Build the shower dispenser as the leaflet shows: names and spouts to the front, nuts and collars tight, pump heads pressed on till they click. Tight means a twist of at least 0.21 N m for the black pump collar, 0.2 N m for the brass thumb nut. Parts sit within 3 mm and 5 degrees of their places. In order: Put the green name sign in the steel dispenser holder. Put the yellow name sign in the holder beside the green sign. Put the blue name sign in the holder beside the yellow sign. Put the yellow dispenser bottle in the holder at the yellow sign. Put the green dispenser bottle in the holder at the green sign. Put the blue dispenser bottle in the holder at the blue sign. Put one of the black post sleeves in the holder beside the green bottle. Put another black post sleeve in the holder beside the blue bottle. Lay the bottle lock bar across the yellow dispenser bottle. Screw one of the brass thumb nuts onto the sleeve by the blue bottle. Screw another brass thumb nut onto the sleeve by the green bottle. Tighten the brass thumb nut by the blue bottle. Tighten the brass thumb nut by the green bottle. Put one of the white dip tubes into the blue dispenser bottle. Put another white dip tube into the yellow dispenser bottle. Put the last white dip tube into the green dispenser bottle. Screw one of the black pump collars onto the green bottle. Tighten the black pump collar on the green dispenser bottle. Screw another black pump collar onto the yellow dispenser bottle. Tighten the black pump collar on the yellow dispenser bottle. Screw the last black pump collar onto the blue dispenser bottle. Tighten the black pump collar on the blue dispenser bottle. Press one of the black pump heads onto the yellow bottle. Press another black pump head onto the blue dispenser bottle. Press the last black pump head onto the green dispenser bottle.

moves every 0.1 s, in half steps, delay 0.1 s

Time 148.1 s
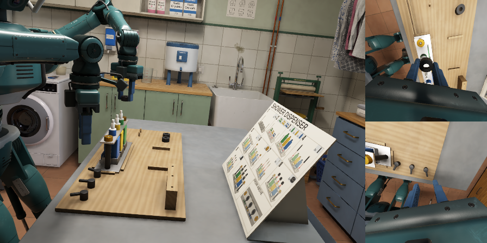C515 R449565418500600499544499410034e396513365 L455559511500600500594500467032e420479574

L491530488
L498518496498496499500
L500508500
hold
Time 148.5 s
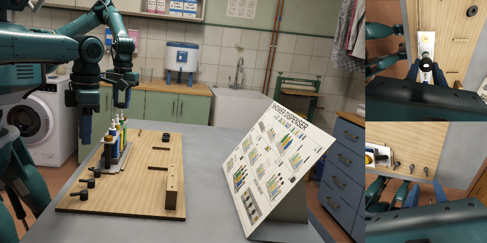C515 R449565418500600499544499410034e396513365 L453565509500600499598500479032e421479570

hold
L500500500
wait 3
L500504500
L500508500
L501514498
L499520497
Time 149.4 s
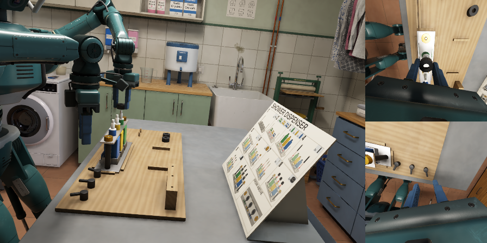C515 R449565418500600499544499410034e396513365 L454566509500600499598499479032e422479570

L499526497
L500528500
L500522500
L500514500
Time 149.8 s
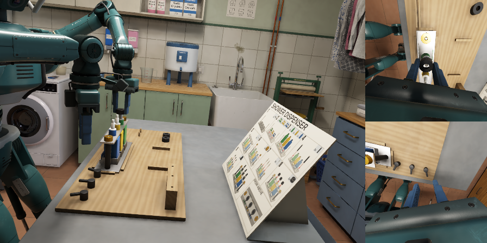C515 R449565418500600499544499410034e396513365 L453571508500600499598500479032e424481568

L500506500
hold
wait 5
L500502500
L500504500
